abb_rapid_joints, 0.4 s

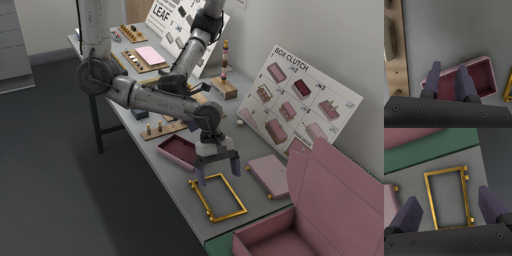R joints 15 14 -52 83 -2 -67 -120, 460 -81 112, 46 -4 -89, -10 -99 -1, 94. L joints -17 -8 -46 86 -36 -95 -50, 175 -14 88, 6 38 -92, 99 -13 1, 26. Torso joints 649. Base. Camera 1148 -534 871, -72 38 -59, 47 89 1
T_ROB_R: MoveAbsJ [15.4,14.1,-52.0,83.4,-2.4,-67.2,-120.3], vmax, fine, tool0;
T_ROB_R: g_MoveTo 94.0;
T_ROB_L: MoveAbsJ [-16.8,-8.4,-46.0,86.3,-35.6,-94.9,-49.8], vmax, fine, tool0;
T_ROB_L: g_MoveTo 26.5;
Set_torso [649.0];
Set_base [0.0,0.0,0.0];

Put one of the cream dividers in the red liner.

T_ROB_R: MoveAbsJ [15.4,14.1,-52.0,83.6,-2.3,-67.4,-120.3], vmax, fine, tool0;
T_ROB_L: MoveAbsJ [-19.5,-8.9,-39.0,90.0,-29.7,-100.6,-27.4], vmax, fine, tool0;
Set_torso [648.0];
